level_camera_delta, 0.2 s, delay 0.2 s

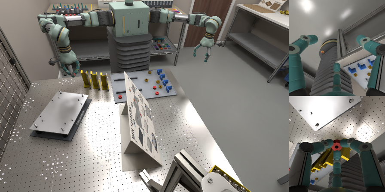R -391 583 780, 1 100 1, -37 0 93, 18, tips 0 -18 145, 15 8 144, -14 9 145. L 474 588 1081, 1 100 0, 16 0 -99, 94, tips 0 55 146, 47 -27 147, -47 -27 147. Base. Camera 767, 4 69 72, 100 -6 0

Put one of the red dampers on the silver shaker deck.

R414552461499500501485t500510496i488492493m513494493 L500500500500500500499i501500500m500500499 B500500500
